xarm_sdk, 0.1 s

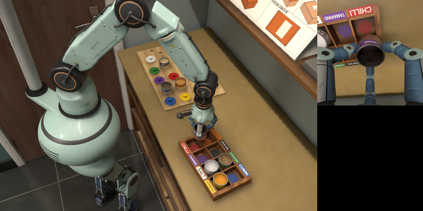R 207 -431 122, 0 1 -100, 92 39 1, 48, tips 0 -31 146, 28 16 146, -28 16 146. Base. Camera -448 -759 1090, 51 42 -75, 60 -80 -4
arm.set_servo_cartesian([206.6, -430.6, 121.6, 179.6, -0.3, 112.8])
arm.set_gripper_position(286)
arm.move_thumb(0.0, -31.4, 145.8)
arm.move_index(28.2, 16.0, 146.0)
arm.move_middle(-27.6, 16.1, 145.5)
base.move(0.0, 0.0, 0.0)

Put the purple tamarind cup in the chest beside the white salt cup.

arm.set_servo_cartesian([168.9, -464.7, 118.3, 180.1, -0.4, 109.4])
arm.set_gripper_position(199)
arm.move_thumb(0.0, -16.3, 140.2)
arm.move_index(8.0, 4.4, 137.5)
arm.move_middle(-8.3, 4.7, 137.2)
base.move(0.1, 0.0, 0.0)
